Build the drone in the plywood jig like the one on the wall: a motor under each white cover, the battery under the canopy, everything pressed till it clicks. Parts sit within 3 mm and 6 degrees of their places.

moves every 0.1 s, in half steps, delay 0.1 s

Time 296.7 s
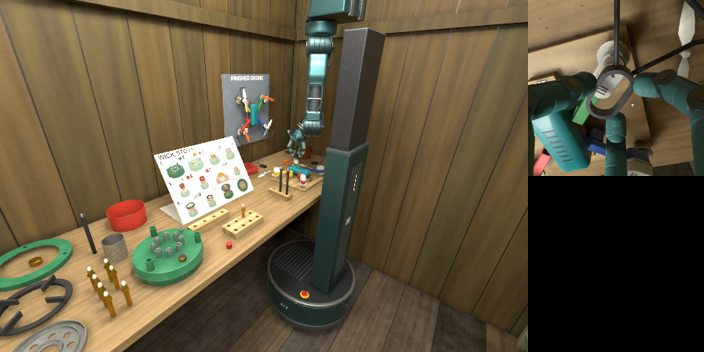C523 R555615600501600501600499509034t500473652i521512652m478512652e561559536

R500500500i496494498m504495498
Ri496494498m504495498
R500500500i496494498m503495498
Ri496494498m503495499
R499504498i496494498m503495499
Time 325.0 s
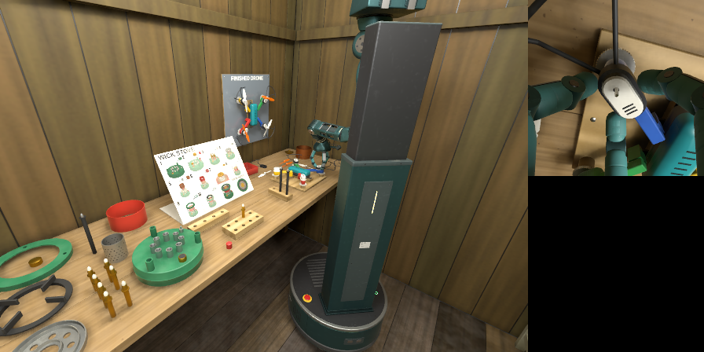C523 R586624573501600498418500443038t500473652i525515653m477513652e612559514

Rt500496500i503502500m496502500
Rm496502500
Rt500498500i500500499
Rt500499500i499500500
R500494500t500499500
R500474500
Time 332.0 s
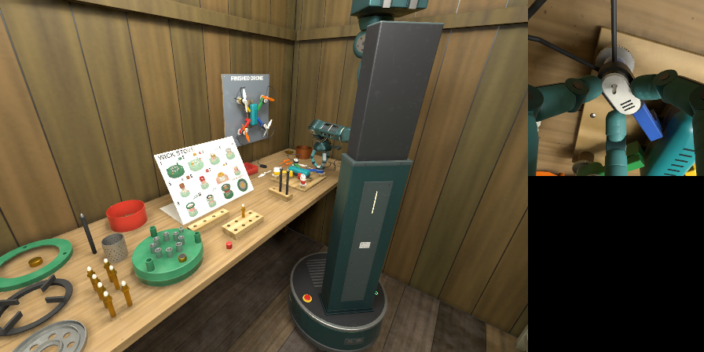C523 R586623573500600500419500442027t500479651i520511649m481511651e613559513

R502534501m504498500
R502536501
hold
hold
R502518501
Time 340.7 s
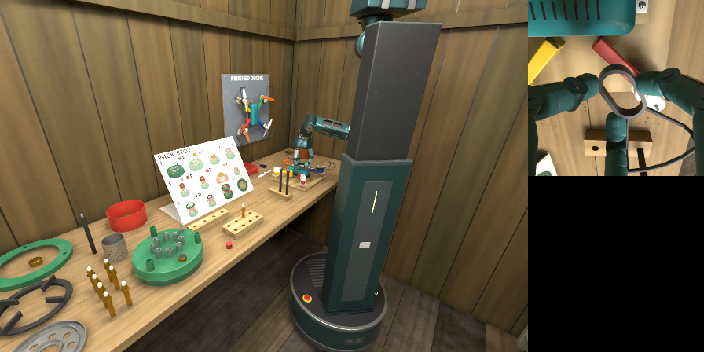C523 R553612543501600501541500409033t500476652i524514652m479512652e625558517

R506516448497468501500m507499498
R505524465497478501500i491494496m507499498
R503518482497488501500m507499498
Rm507499498
Rm507499498
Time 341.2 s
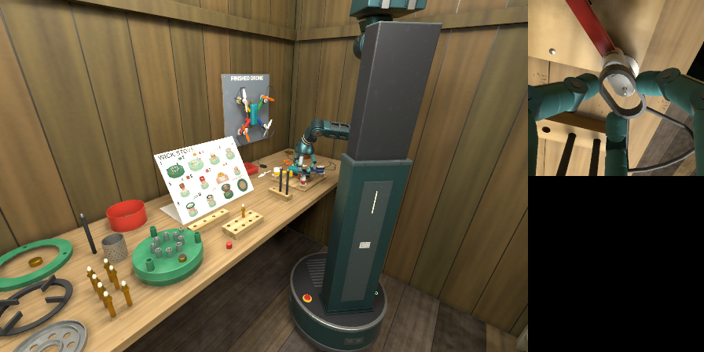C523 R554615535500600500557500418033t500476652i523513652m479512652e630556519

Rt500504499m507499498
R500502500m507500498
R497514501m507500498
R497524503501500498500m507500498
R497520501m507500498
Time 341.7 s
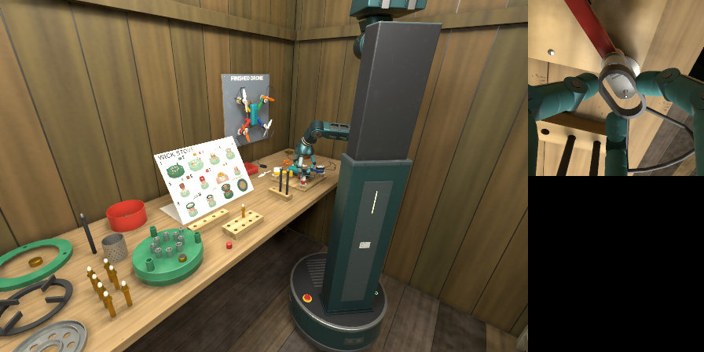C523 R554618535501600500557499418033t500476652i523513652m479512652e629557519

R498514499m507500498
R500514500m507500498
R500514500m507500498
Rm507500498
R500502500m507500498
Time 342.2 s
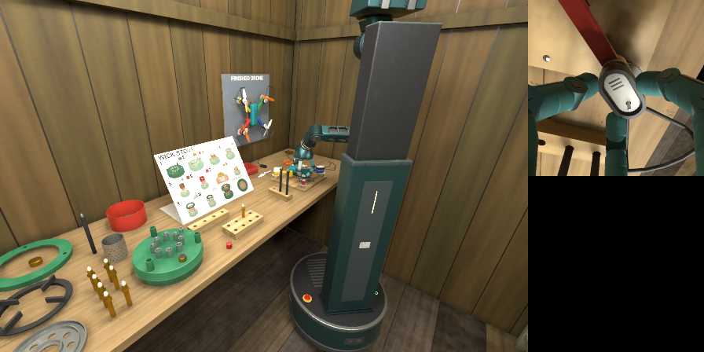C523 R554622535501600500557499418033t500476652i523513652m479512652e629557519

Rm507500498
Rm507500498
R500502500m507500498
R500508500m507500498
R500512500m507500498
R500512500m507500498
Rm507500498
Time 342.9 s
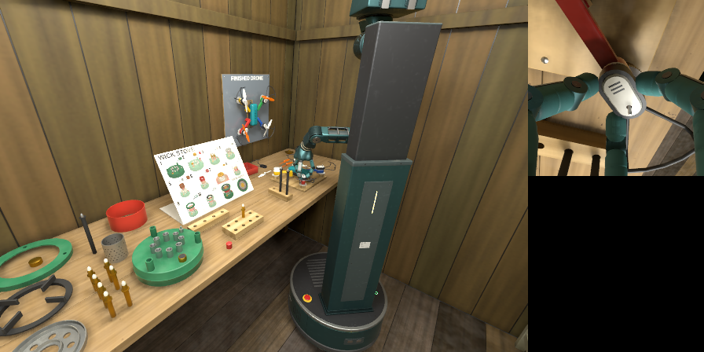C523 R554624535501600500557499418033t500476652i523513652m479512652e629557519

R500502500m507500498
Rm507500498
Rm507500498
Rm507500498
Rt500503499i493496498m505500499
Rt500501499i498499499m502500499
Rt500499500i501500500m499500500
Rt500499500m499501500
Rt500498500i501501500m498501500
Rt500497500i502501500m498501500
Rt500496500i503502500m496502500
Rt500496500
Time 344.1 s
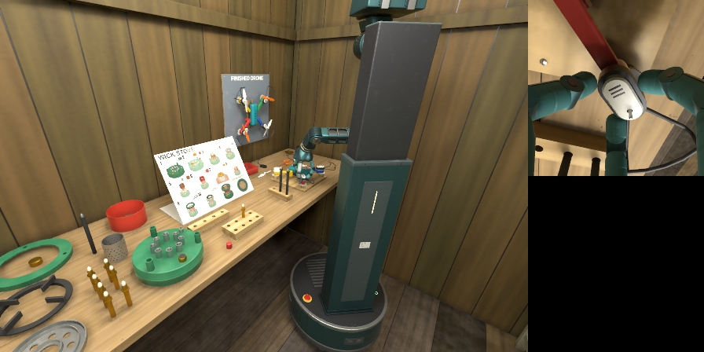C523 R554624535501600500557499418041t500472652i526515652m476514652e628557519

Rt500497500i501501500
hold
R500496500
R500478500
R502460501
R505472509
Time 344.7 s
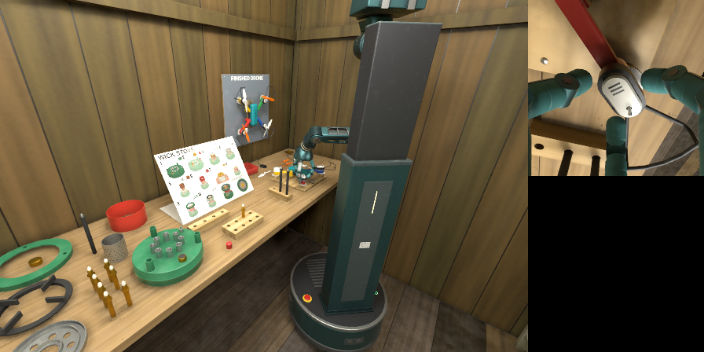C523 R554621535501600500557499418045t500469652i528516652m474515652e629557519

R509492515499500502500
R507502509
R503502503
hold
Rt500503500i498499500m501499500
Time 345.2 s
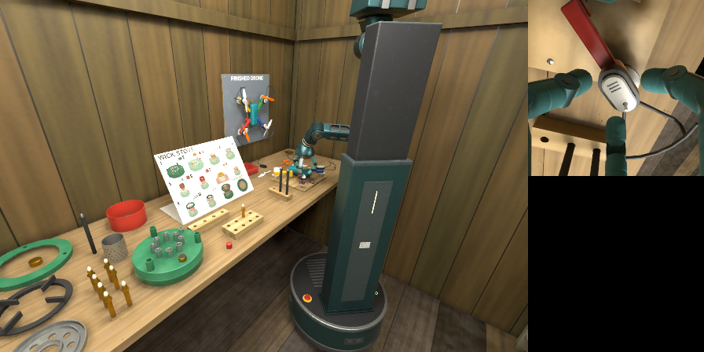C523 R555619537500600499557500418045t500469652i528516652m474515652e631556517

Rt500505500i496498500m503498500
hold
Rt500505500i496498500m503498500
Rt500505500i496498500m503498500
Rt500505500i496498500m503498500
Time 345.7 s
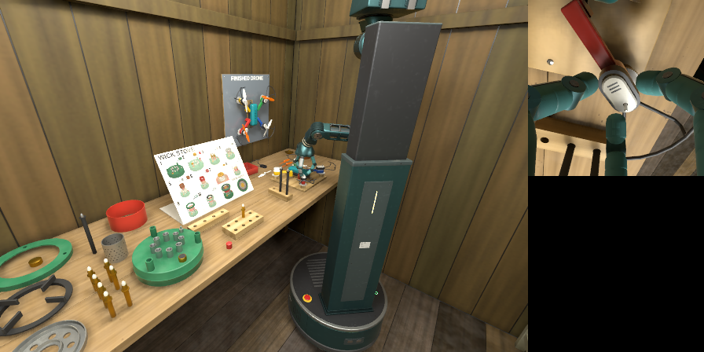C523 R555619537500600500557500418034t500476652i523513652m477513652e631556517

Rt500505500i496498500m503498500
Rt500505500i496498500m503498500
Rt500505500i496498500m503498500
Rt500505500i496498500m503498500
Rt500505500i496498500m503498500
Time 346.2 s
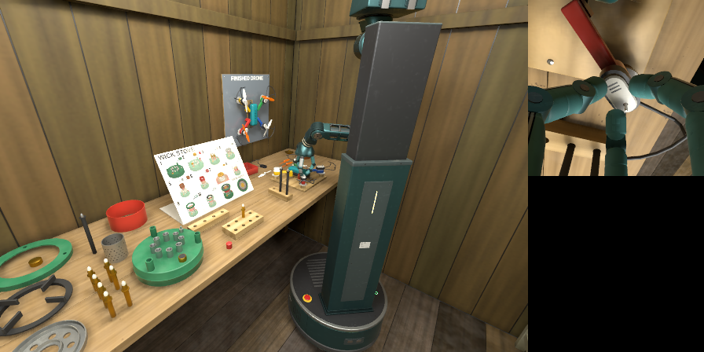C523 R555619537500600500557500418021t500484652i517510652m482511652e631556517

Rt500505500i496498500m503498500
Rt500505500i496498500m503498500
Rt500505500i496498500m503498500
Rt500505500i496498500m503498500
Rt500505500i496498500m504498500
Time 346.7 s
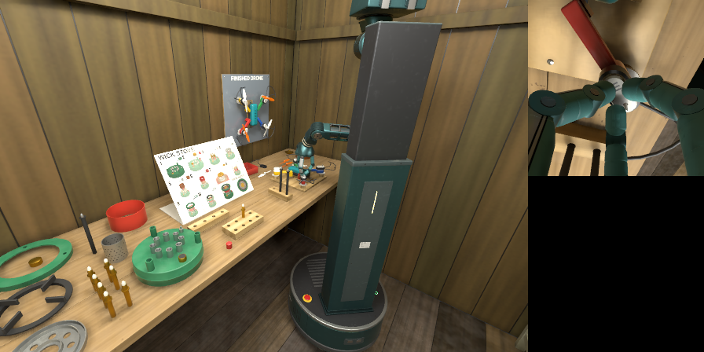C523 R555619537500600500557500418008t500492652i512507652m486508652e631556517

Ri496498500m504498500
Ri496497500m504498500
Ri495497500m504498500
R500506500i495497499m504498500
R500512500i495497499m504497500
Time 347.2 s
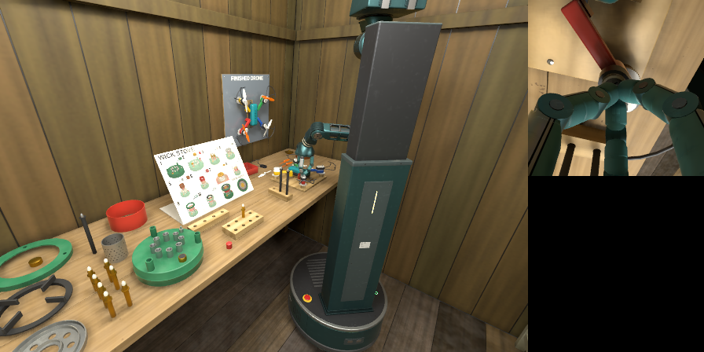C523 R555619537500600500557500418001t500494653i508505654m491505653e631556517

R500516500m505497500
R500526500t500503499i497498499m502499499
R500534500t500506497i492496496m506496496
R499538502t500510495i488493493m510494493
R500538500t500511495i486492493m512493493
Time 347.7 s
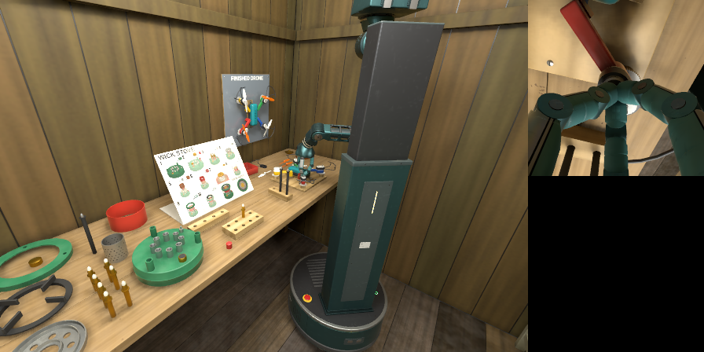C523 R555620537499600501557501418000t500495652i507504652m492504652e630556517

hold
hold
R501518498t500507496i489494494m509495494
R501502498t500503498i494496497m506497497
R500498500t500493500i504502500m496502500
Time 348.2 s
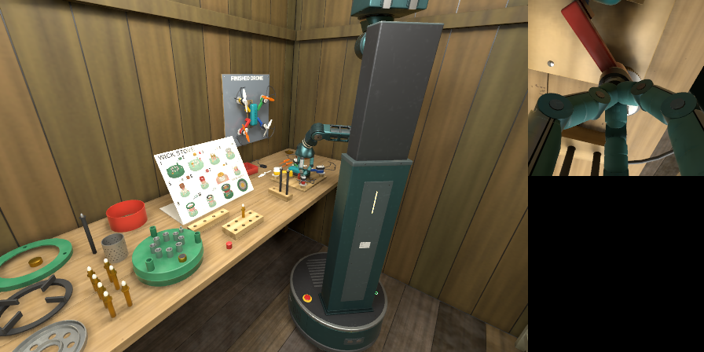C523 R555620537500600500557500418000t500494652i507504652m493504652e631556518

Rt500485500i511507500m489506500
R503498499t500481500i515509500m485509500
hold
hold
hold
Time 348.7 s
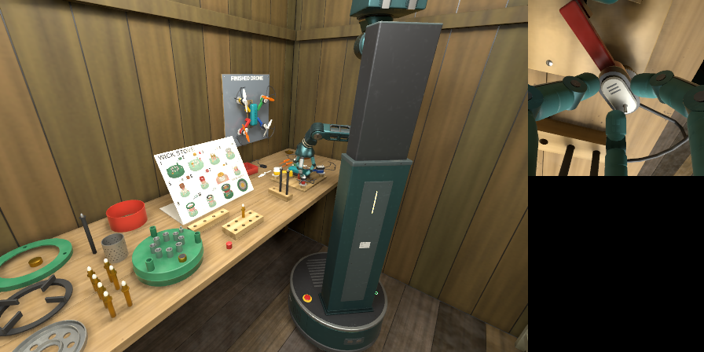C523 R555619537500600500557500418034t500474652i522512652m478513652e631556517

hold
R499502497
R497506492
R493512486
R494512489
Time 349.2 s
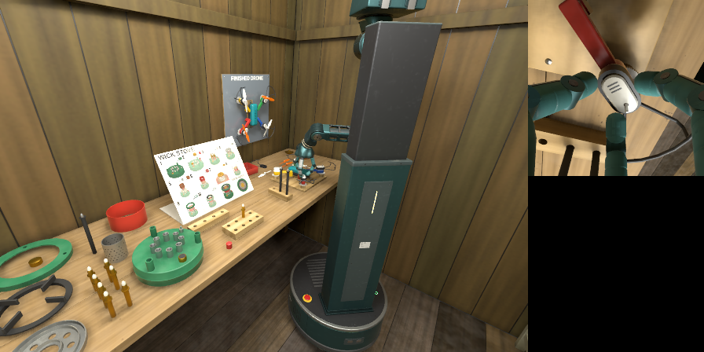C523 R554621536500600500557500418036t500474652i523513653m477513652e630556518

R497510497
hold
hold
R500500500t500503500i497498500m502499500
Rt500505500i495497500m504498500
Rt500505500i498499500
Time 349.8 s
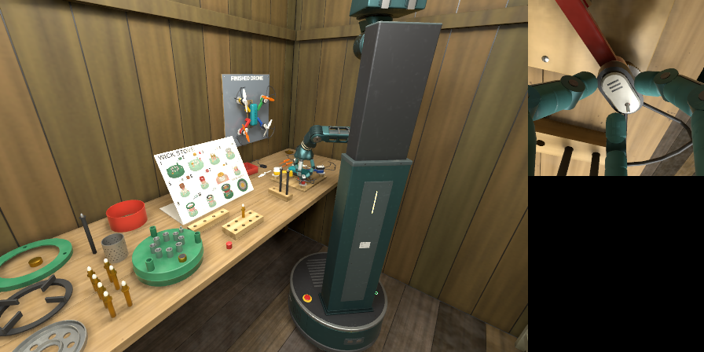C523 R554622535500600500557500418034t500475653i522513653m478513652e630557519

Rt500501499i498499499m501500500
Rt500504498i493496497m504498498
Rt500504498m505497498
Rt500505499i492496497
Rt500504499
hold
R500504500i495497498
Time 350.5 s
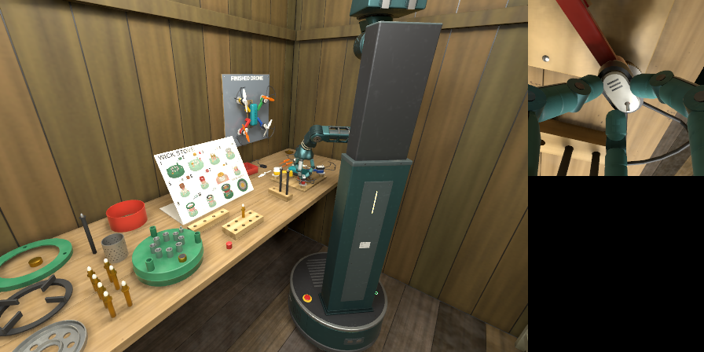C523 R554622535500600500557500418026t500479652i519511651m480511652e630557519

R500506500
R500514500
R500524500
R500532500
R500538500
hold
R500536500
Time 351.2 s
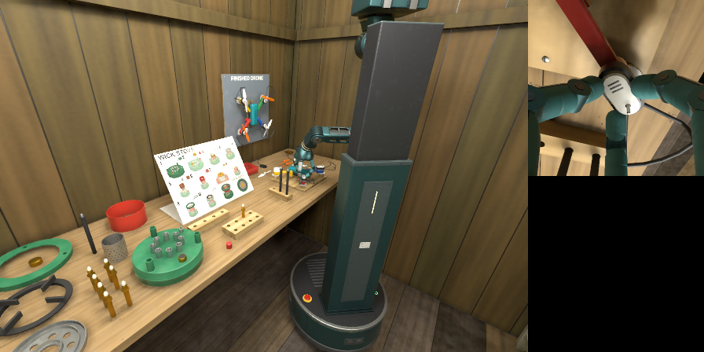C523 R554623535500600501557501418027t500480651i520512649m480511651e629557519

hold
hold
R502518501
R502504501t500501500
R500502500t500498500i498499501m501500499
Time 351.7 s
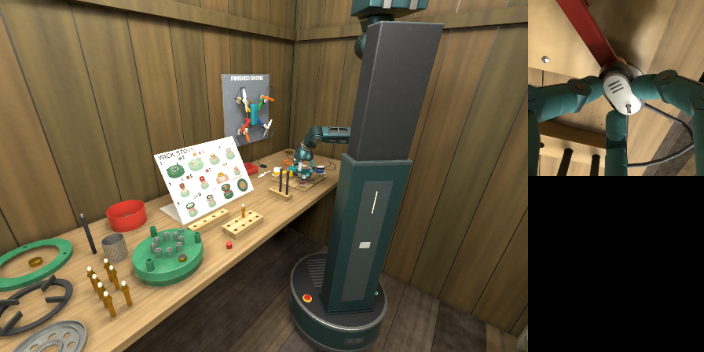C523 R554623535500600500557500418027t500480651i519511650m480511652e629557519

R500504500t500493501i504502501m496502500
Rt500490502i507504502m493504501
Rt500491501i508505502m493504501
Ri509505502
Ri504502501
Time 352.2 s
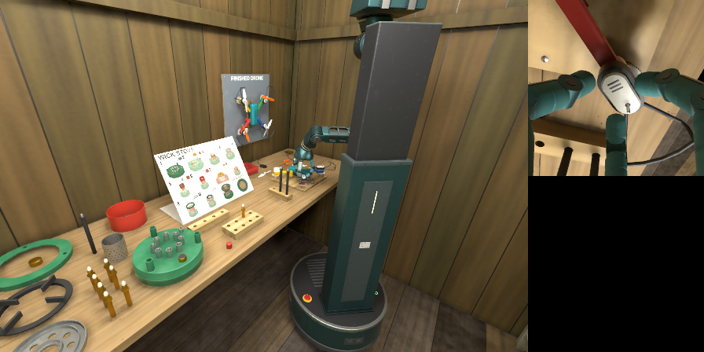C523 R554623535500600500557500418043t500470653i526515652m474515652e629557519

R500500500i501500500
R500498500
R500492500
R500484500
R500478500
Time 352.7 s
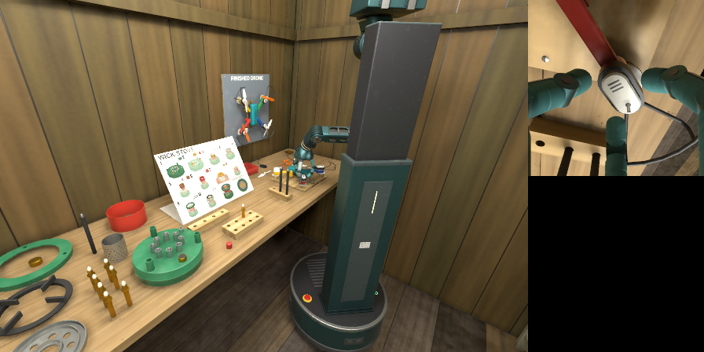C523 R554622535500600500557500418046t500469652i528516653m473515652e630557519

R500476500
R500486500
hold
R500500500
hold
R501498503t500498500i501501500m498501500
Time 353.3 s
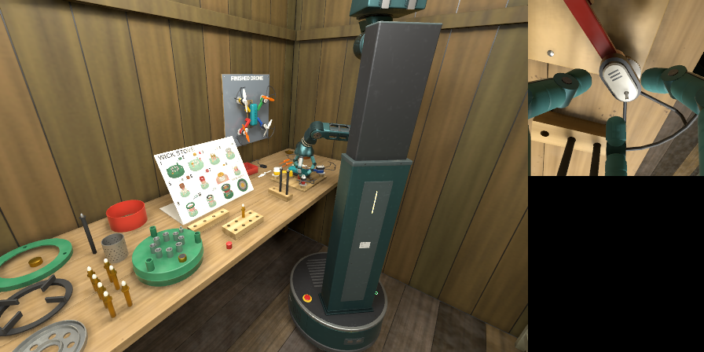C523 R554618535500600500557500418046t500469652i528516653m473515652e630556519

R502482512500506500500
R504468523500512500500
R508470551500524500500
R513480574500538500500
R515488586502542501500
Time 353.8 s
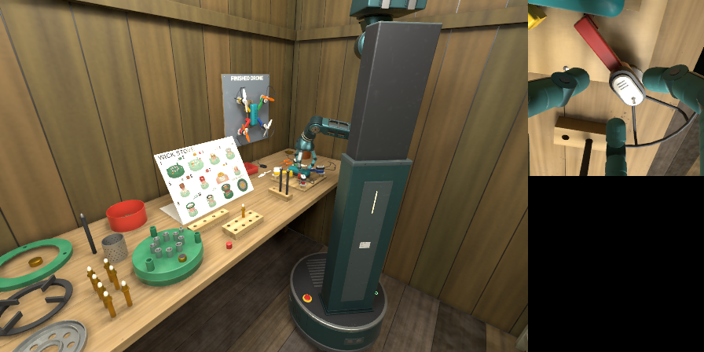C523 R556612546500600499541499409049t500467652i529517653m471517652e627557515

R517494587503538499500
R513496574501532498500
R510496556501524498500
R507498531
hold
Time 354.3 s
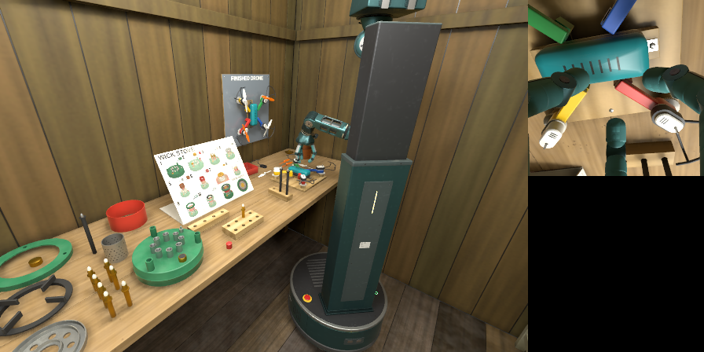C523 R559610563500600499517499401050t500467652i529517653m471517652e619558513

R500500500502500501500
hold
hold
B500500501
B504500508
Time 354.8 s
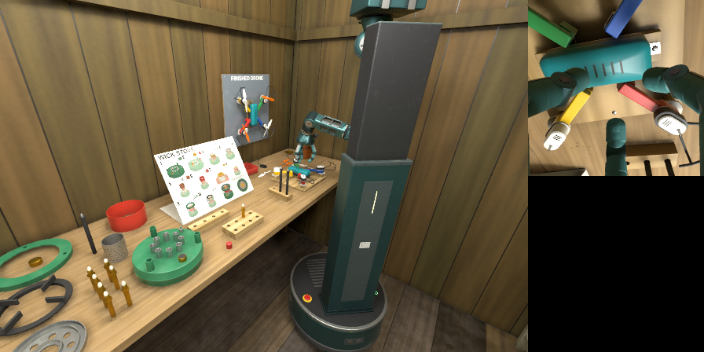C523 R559610563500600500517500401050t500467652i529517653m471517652e619558513

B512500522
B520501539
B526501552
B532502560
B535502567
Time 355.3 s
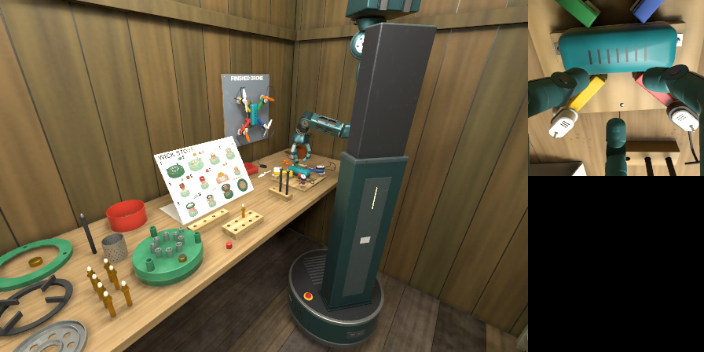C523 R548610565500600500532500405050t500467652i529517653m471517652e615558525

B536502569
B535502567
R500500497 B533502563
B528502554
B521501541
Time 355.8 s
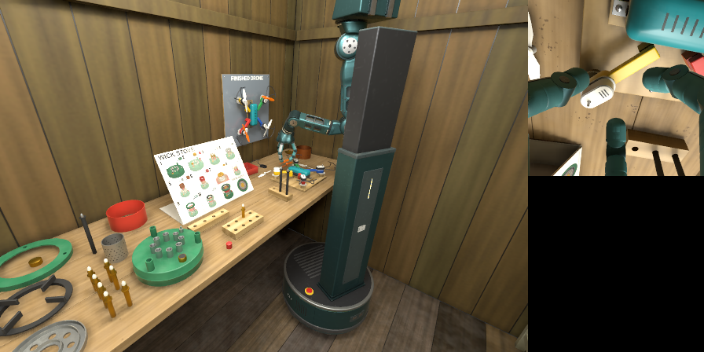C523 R529610566500600500554500416050t500467652i529517653m471517652e604558544

B514501525
B506500511
R503498497 B501500508
B499500514
B499500518
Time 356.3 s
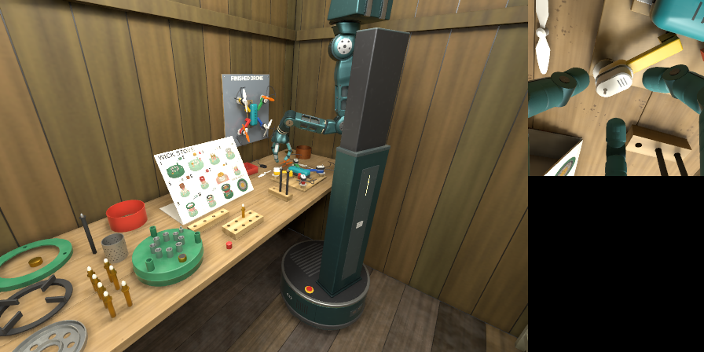C523 R525610565500600500560500420050t500467652i529517653m471517652e601558547

B500500512
hold
hold
hold
hold
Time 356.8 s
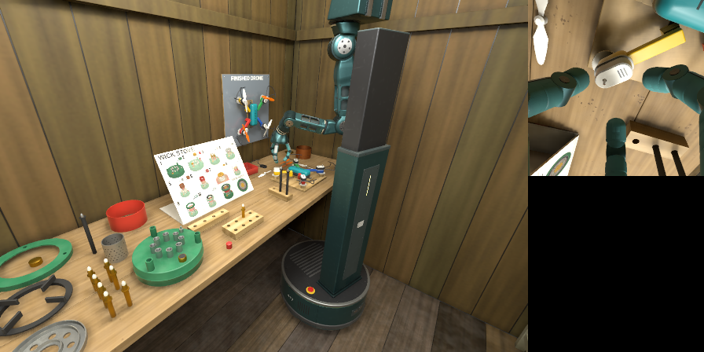C523 R524610563500600500561500421050t500467652i529517653m471517652e601558547

hold
hold
hold
R493502519500504500500
R485506538500510500500
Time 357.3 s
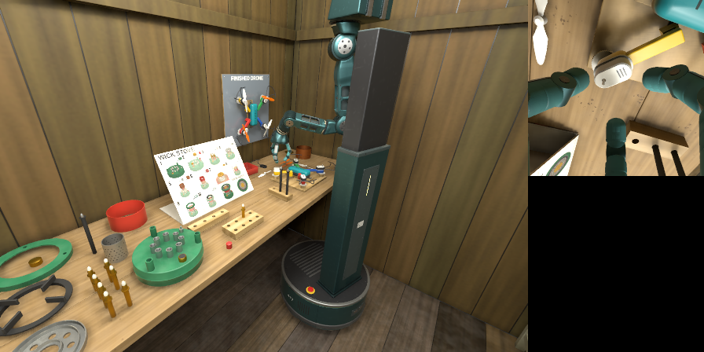C523 R524610565500600500560500420050t500467652i529517653m471517652e600559547

R478508552500512500500
R470510564500514500500
R466512578500514500500
R462514592500514500500
R460516599503512500500
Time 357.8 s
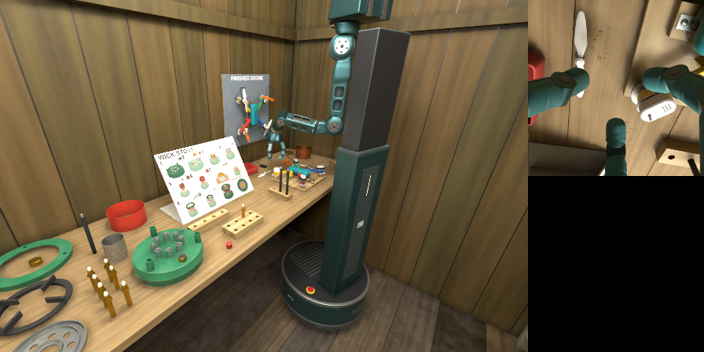C523 R516614584500600499549499413050t500467652i529517653m471517652e587559548

R457518601503512500500
R458524597
R463532590500506500500
R471538574
R476542556503502500500
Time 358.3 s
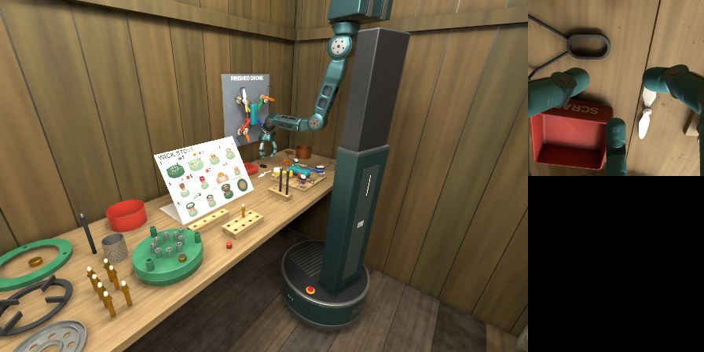C523 R505621609500600499543499410050t500467652i529517653m471517652e569556560

R484544534
R491538518
R498522507
hold
R500500500
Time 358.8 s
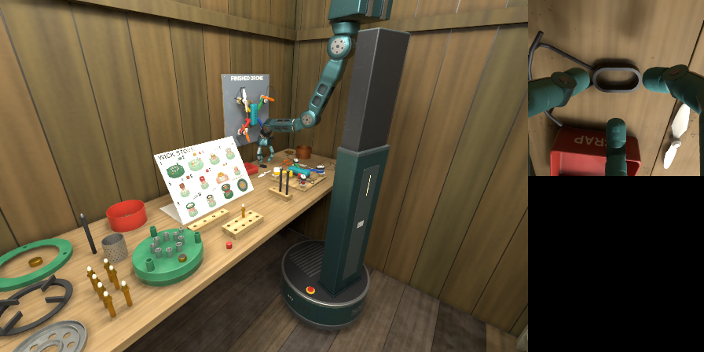C523 R503629615500600500543500410050t500467652i529517653m471517652e564554564

hold
R499504498
R502522499500502500500
R502540499
R502546499
R500538500
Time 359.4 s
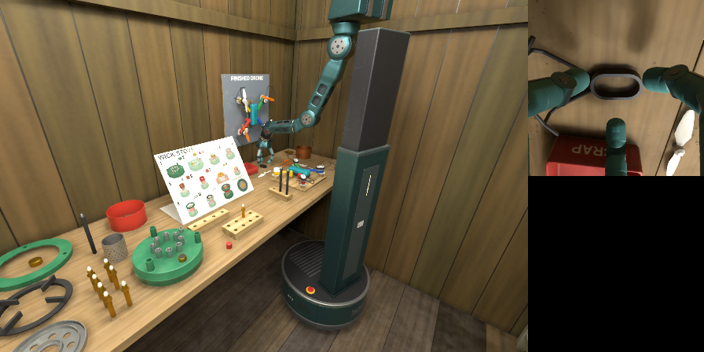C523 R503635614500600500542500409050t500467652i529517653m471517652e562553565

R500522500
hold
hold
Rt500502500i498499500m502499500
Rt500504500i496498500m504498500
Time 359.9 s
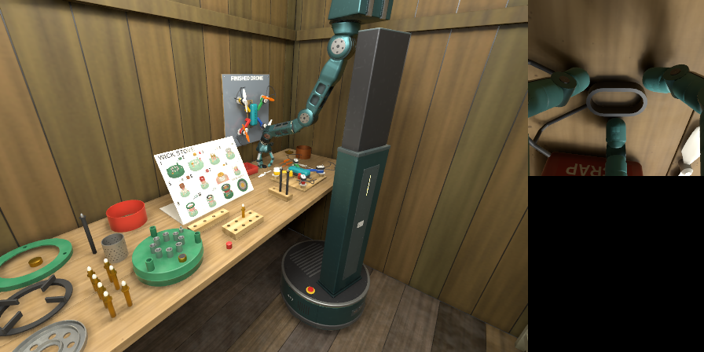C523 R503639614500600500542500409049t500467652i529517652m472516652e560553566

Rt500504500
Rt500504500i496498500m504498500
Rt500504500i496498500m504498500
Rt500504500i496498500
Rt500504500i496498500m504498500
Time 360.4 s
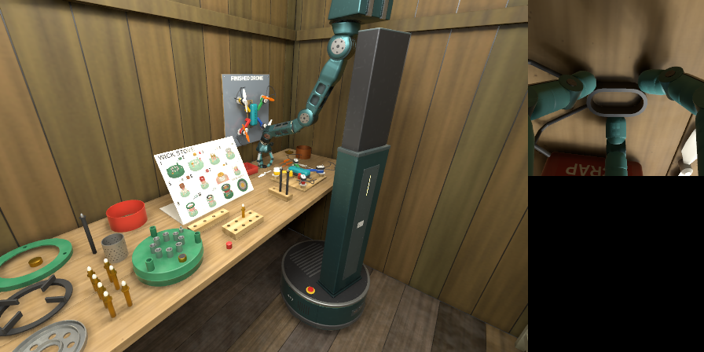C523 R503639614500600500542500409038t500473652i525514652m476514652e560553566

Rt500499500i496498500m499500500
Rt500499500i499499500
Rt500504499i496498499m504498499
Rt500508498i492495497m509495497
hold
Rt500506498m509495497
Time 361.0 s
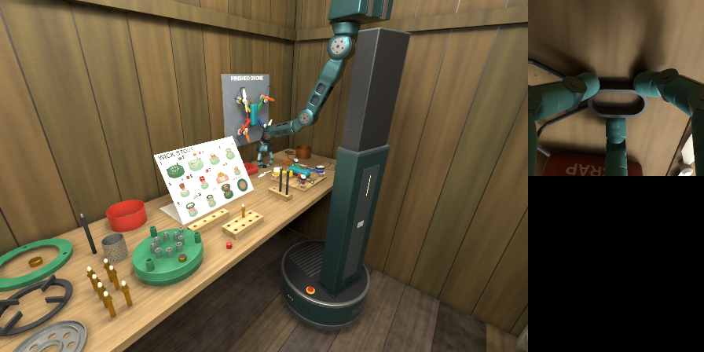C523 R503639614500600500542500409034t500476652i522512652m477513652e560553566

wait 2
R502484499
R503464495500500500500
R510448481500496500500
R519442463500492500500
R531438443500488500500
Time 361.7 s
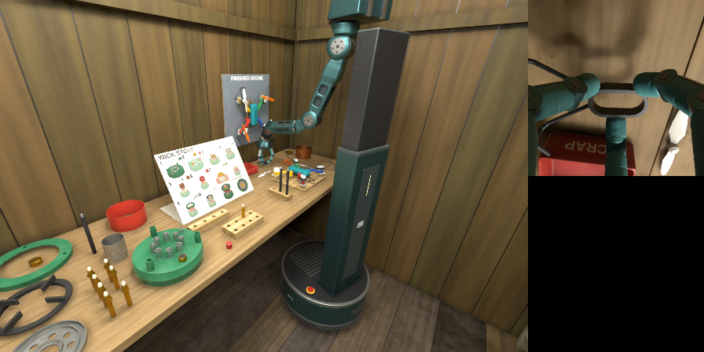C523 R505629610500600500545500410034t500476652i522512652m477513652e568556560

R539438428500484500500
R547444419499478498500
R552450412499476498500
R555454410499472498500
R555458407499468498500
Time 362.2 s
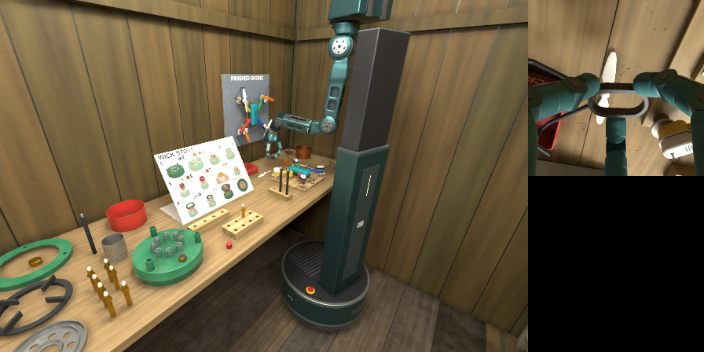C523 R518614588500600501562501421034t500476652i522512652m477513652e589559547

R545466408497460500500
R531476412497454500500
R509498427499456498500
R491518445500462500500
R487534466497474500500i493498497m510495496
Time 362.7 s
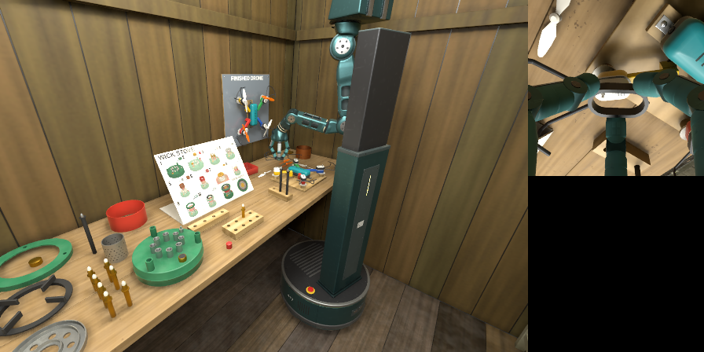C523 R524610567500600501587501450034t500476652i522512652m477513652e604558545

R492538484497486500500i493498497
R496526493i493498497
Ri493498498m509495497
Ri493498498
Ri493498498
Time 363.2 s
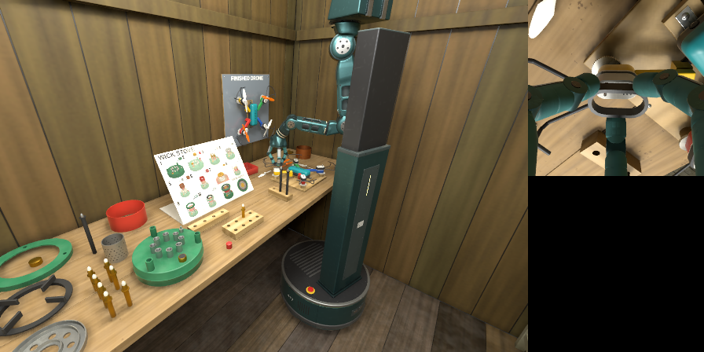C523 R523616565500600500590500456033t500476652i522512652m477513652e604558545

R500502500500498500500i493498498m510495496
R497510497498494501500i493498498
R498518494498492501500i493498498
R499518496498494501500i493498498
R499516498i493498498
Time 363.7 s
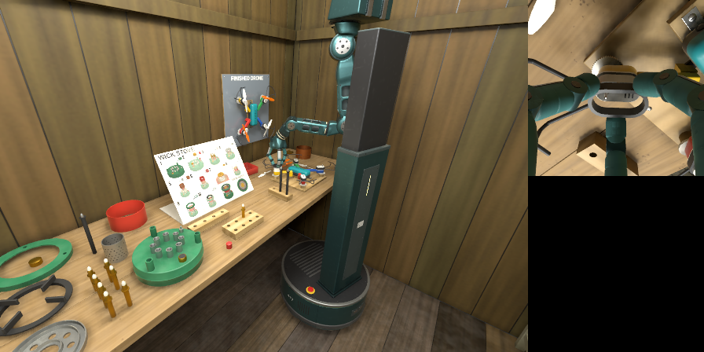C523 R523619564499600499592500460033t500476652i522512652m477513652e604558545

R500514500i493498498
R500514500i493498497
Ri493498497
Ri493498497m509495496
R500500500i493499498
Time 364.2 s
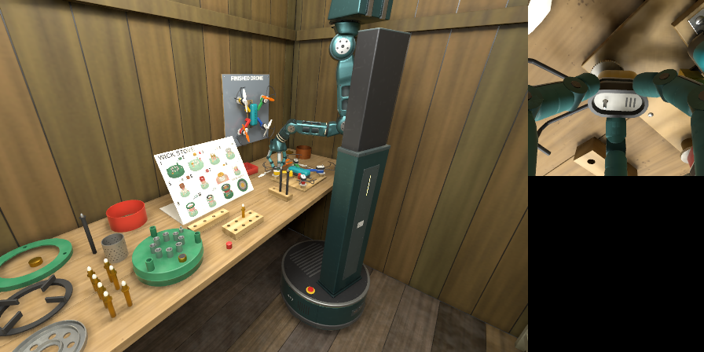C523 R522621564499600499592500460033t500476652i522512652m477513652e604558545

Ri493499498
R500502500i493499498
R500508500i493499498
R500512500i493499498
R500510500i493499498
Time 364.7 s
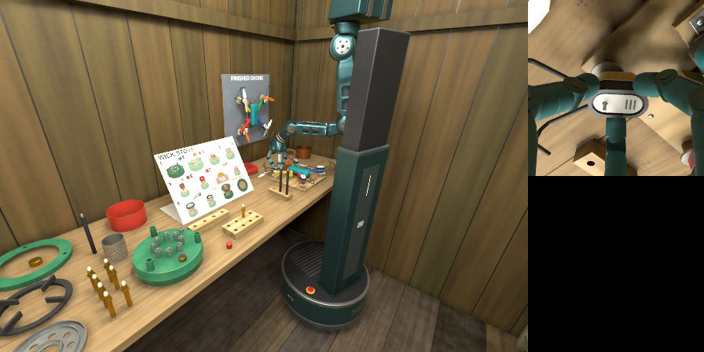C523 R523623564499600499592500460033t500476652i522513652m477513652e604558545

R500506500i493499498
R500504500i493499498
Ri493499498
Ri493499498
Ri493499498
Rt500504499i495499499m507496498
Rt500501499i498500499m502499499
Rt500499500i501500500m499500500
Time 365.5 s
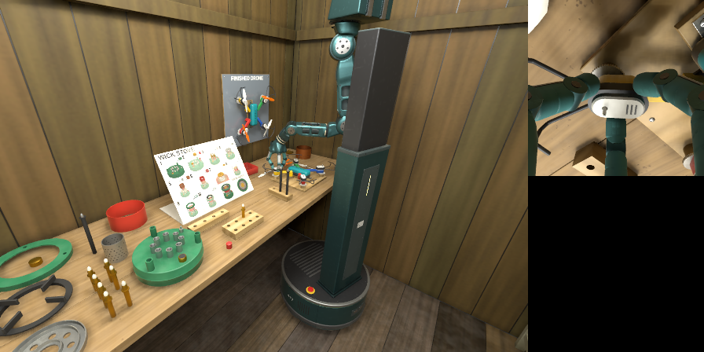C523 R522624564499600499592500460034t500476652i522513652m477513652e603558545

Rt500499500i501501500m499501500
Rt500498500i502501500m499501500
Rt500497500i502501500m498501500
Rt500496500i503502500m497502500
Rt500496500m498501500
hold
Ri501501500
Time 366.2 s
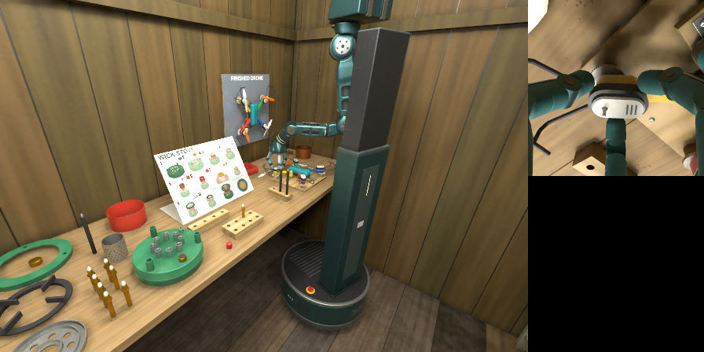C523 R522624564499600499592500460044t500470652i526515652m473516652e603558545

R500496500
R500476500
R502460499
R509472495502498499500
R518492493503498497500
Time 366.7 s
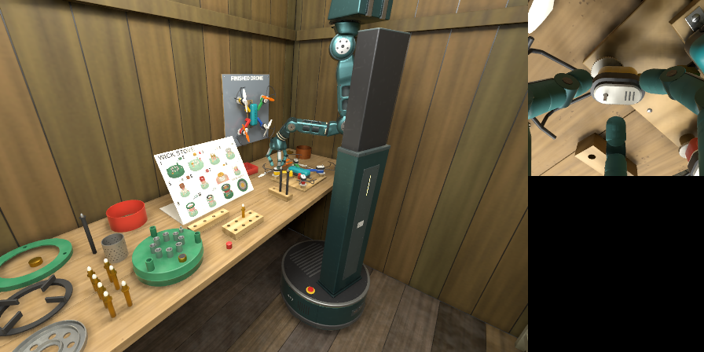C523 R523618563499600499592500461045t500469652i527515652m473516652e605558545

R513500494
hold
hold
Rt500502500i498499500m502499500
Rt500504500i497498500m504498500
Rt500504500
